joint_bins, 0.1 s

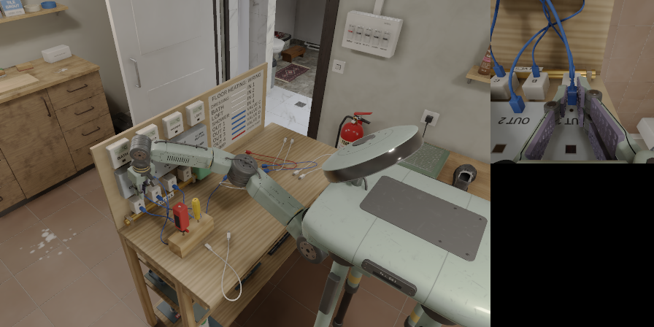R joints 8 109 -83 53 91 -97 46, 881 220 1006, 25 -1 -97, 0 100 -1, 13. Torso joints 590. Base. Camera -45 738 1919, 49 -62 -62, -78 -63 1

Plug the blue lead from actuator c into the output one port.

128 128 128 129 128 129 127 0 128 128 128 128
